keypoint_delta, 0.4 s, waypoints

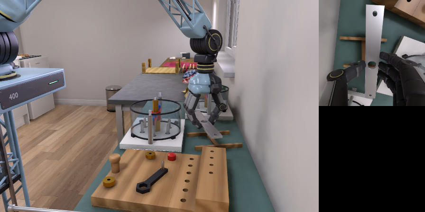R 161 318 870, 2 100 0, -99 2 -12, 32, tips 0 -28 175, 30 27 178, 0 27 178, -30 27 178. Camera 406, 0 29 96, 100 1 0

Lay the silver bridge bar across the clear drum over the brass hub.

R458395514486500493514500502t500519493i500490497m500490497r500490497
